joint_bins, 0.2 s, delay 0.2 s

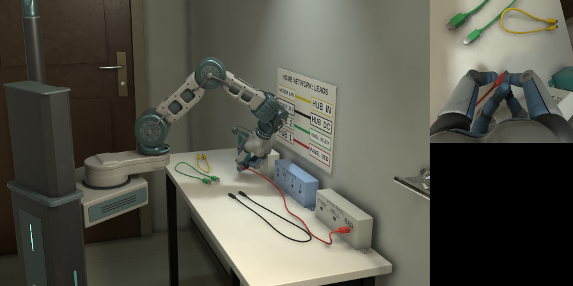R joints 23 27 39 93 -52 62 -1, 532 -209 44, 6 52 -85, 99 -11 0, 10, tips 0 -23 161, 18 0 158, 0 6 155, 11 0 138. Torso joints 539. Base. Camera -942 -1349 666, 72 63 -28, 66 -75 0

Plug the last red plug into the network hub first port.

128 128 128 128 128 128 128 0 128 133 123 131 128 129 128 137 133 128 128 128 128 128 128 128
